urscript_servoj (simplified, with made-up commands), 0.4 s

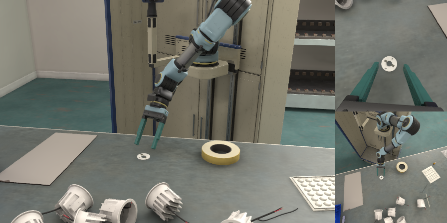R joints 30 60 -47 134 150 49 56, 321 -614 803, 20 -60 -78, -95 -31 0, 59. Torso joints 670. Camera 1192 -1329 1370, -68 64 -37, 69 73 0
servoj([0.5296, 1.0394, -0.8171, 2.3429, 2.6212, 0.8592, 0.9700])
rq_move(67)
set_torso([0.670])

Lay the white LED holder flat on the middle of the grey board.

servoj([0.5491, 1.1023, -0.7825, 2.2715, 2.6533, 0.8474, 0.9839])
